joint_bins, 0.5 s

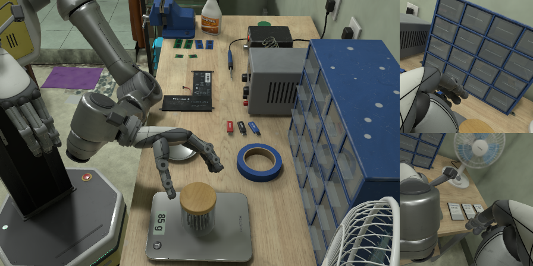R joints 101 52 -71 119 -106 89 -91, 514 -50 253, 0 0 -100, 100 0 0, 104, tips 9 -10 133, 25 112 135, 7 113 135, -11 113 131. L joints 42 14 -40 97 -26 -105 139, 735 142 135, 82 -9 -57, -10 -99 0, 96, tips 9 5 134, 25 -107 136, 7 -107 136, -12 -107 132. Torso joints 729. Camera 1076 -169 697, -52 50 -69, 69 72 0

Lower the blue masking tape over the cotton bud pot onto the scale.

128 128 128 128 128 128 128 255 128 128 128 128 128 128 128 128 128 128 128 128 123 119 168 121 99 93 107 235 128 128 128 128 128 128 128 128 128 128 128 128 129
